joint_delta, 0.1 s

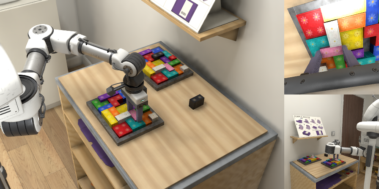R joints -64 96 87 127 -96 -89 -62, 627 4 59, 1 0 -100, 0 100 0, 54. Torso joints 626. Base. Camera 148 -792 953, 41 64 -65, 84 -54 0

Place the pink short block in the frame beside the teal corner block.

R500498503500503502500489 B500500500
